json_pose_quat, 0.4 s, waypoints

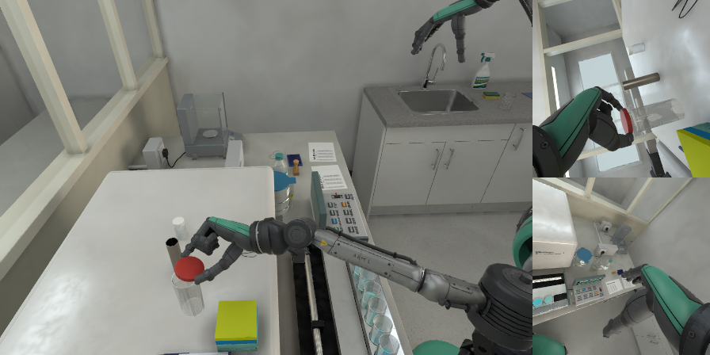R 430 24 1667, 0 0 -100, 100 0 0, 96, tips 15 -12 123, 21 106 124, 4 106 125, -13 107 122, -28 104 102. L 525 762 1424, 25 87 -43, -97 22 -10, 32, tips 15 -14 124, 15 -78 125, 6 -45 63, -10 -43 56, -22 -42 51. Camera 119 945 1930, 59 -56 -59, -71 -71 -4
{"right": {"position": [0.430, 0.024, 1.667], "rotation": [0.000, -0.707, -0.708, -0.001], "gripper": 0.096, "thumb": [0.015, -0.012, 0.123], "index": [0.021, 0.106, 0.124], "middle": [0.004, 0.106, 0.125], "ring": [-0.013, 0.107, 0.122], "little": [-0.028, 0.104, 0.102]}, "left": {"position": [0.525, 0.762, 1.424], "rotation": [0.445, -0.546, 0.643, 0.299], "gripper": 0.032, "thumb": [0.015, -0.014, 0.124], "index": [0.015, -0.078, 0.125], "middle": [0.006, -0.045, 0.063], "ring": [-0.010, -0.043, 0.056], "little": [-0.022, -0.042, 0.051]}}

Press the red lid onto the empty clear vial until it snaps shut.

{"right": {"position": [0.430, 0.025, 1.668]}, "left": {"position": [0.525, 0.767, 1.414], "rotation": [0.446, -0.544, 0.643, 0.302], "gripper": 0.018, "thumb": [0.015, -0.020, 0.124], "index": [0.015, -0.071, 0.124], "middle": [0.006, -0.045, 0.064], "ring": [-0.010, -0.042, 0.057], "little": [-0.021, -0.041, 0.052]}}
